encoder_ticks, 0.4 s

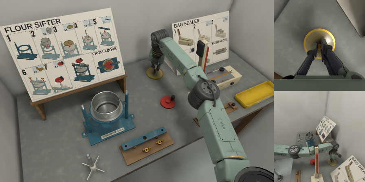R joints 39 92 -82 31 -101 91 47, 897 -304 20, 7 -10 -99, -81 -58 0, 10. Torso joints 582. Base. Camera 343 288 756, 50 -42 -76, -60 -80 4
2489,3096,1115,2406,900,3084,2579,10,582,0,0,2048

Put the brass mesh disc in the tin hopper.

2488,3104,1113,2403,905,3089,2577,0,583,0,0,2048
